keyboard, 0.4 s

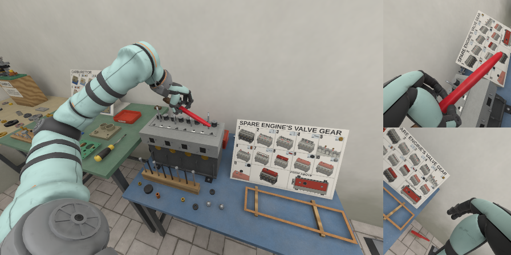R 490 295 41, 0 100 0, 39 0 92, 81, tips 13 -10 103, 18 89 104, 3 90 105. L -49 251 416, -1 100 0, -73 0 -69, 4, tips 16 -27 90, 15 -49 90, 5 -38 52. Base. Head 35 31. Camera 1368, -5 61 79, 100 8 0

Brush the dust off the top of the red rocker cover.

L> x4 B -32 87 -14.2
